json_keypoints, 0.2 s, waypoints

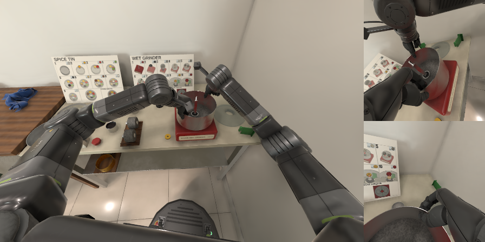R 637 -57 173, 19 29 -94, 86 -51 1, 0, tips 16 40 124, 24 53 125, 8 53 126, -10 43 56, -22 42 51. L 470 47 172, 1 -2 -100, -86 52 -2, 0, tips 13 -40 124, 20 -54 125, 6 -54 126, -10 -43 56, -22 -41 51. Base. Head 7 47. Camera 87 10 577, 65 8 -75, 12 -99 0
{"right": {"points": [615.0, -91.7, 286.3, 628.6, -52.1, 173.4, 645.7, -62.4, 173.6], "thumb": [16.3, 39.6, 124.3], "index": [23.7, 52.8, 124.9], "middle": [7.6, 52.9, 126.1], "ring": [-10.1, 42.6, 56.1], "little": [-22.0, 42.1, 50.9]}, "left": {"points": [468.3, 49.3, 292.2, 461.1, 52.4, 172.0, 478.2, 42.0, 172.4], "thumb": [12.5, -40.3, 124.2], "index": [20.0, -54.1, 124.7], "middle": [6.2, -53.6, 125.9], "ring": [-9.9, -43.3, 55.8], "little": [-21.7, -41.3, 51.2]}, "base": [0.0, 0.0, 0.000], "head": [0.120, 0.819]}

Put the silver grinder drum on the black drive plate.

{"right": {"points": [616.1, -91.9, 282.9, 628.8, -51.7, 170.0, 646.2, -62.4, 170.0], "thumb": [15.4, 38.6, 124.3], "index": [23.7, 54.8, 124.9], "middle": [6.6, 54.9, 126.1], "ring": [-9.5, 41.2, 56.7], "little": [-21.6, 42.1, 50.9]}, "left": {"points": [467.9, 48.9, 288.7, 459.3, 52.8, 168.6, 477.4, 41.9, 168.8], "thumb": [12.5, -38.3, 124.2], "index": [19.0, -56.1, 124.7], "middle": [5.2, -54.6, 125.7], "ring": [-10.1, -43.5, 55.6], "little": [-21.0, -40.5, 52.0]}, "base": [0.3, -0.1, 0.000]}
